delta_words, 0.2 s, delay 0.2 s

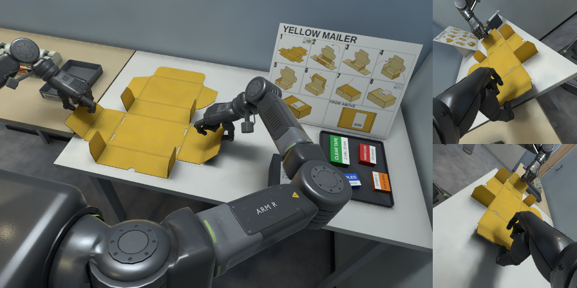R 14 660 570, -7 100 2, -97 -8 23, 27, tips 15 18 106, 16 76 108, 6 44 74, -10 40 66, -21 39 60. L -406 660 667, 7 100 -1, -97 7 22, 27, tips 16 -18 106, 17 -76 108, 6 -43 74, -10 -40 66, -21 -39 60. Base. Camera 712, 2 77 64, 100 -3 0

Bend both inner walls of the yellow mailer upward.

R left 36 down 3 away 8 tipaway 0 close 2t501501500i500500499m500500500r500500500l500500500 L right 33 down 2 near 7 tipaway 0 close 1t500499500i500500500m500500500r499500500l500500500 B500500500
